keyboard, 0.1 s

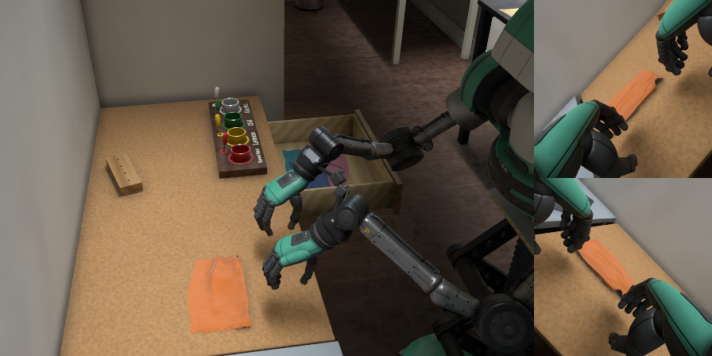R 18 881 1103, -6 100 -2, -93 -6 -37, 39, tips 15 20 124, 21 74 126, 4 74 126, -12 74 121, -27 76 109. L 37 881 936, -5 100 0, 99 5 -12, 39, tips 15 -20 124, 21 -74 125, 4 -74 125, -13 -75 121, -27 -76 110. Base. Camera 1763, -1 56 83, 100 1 0

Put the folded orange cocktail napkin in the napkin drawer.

R> a15 f5 s5 L> a16 f4 s6 l1
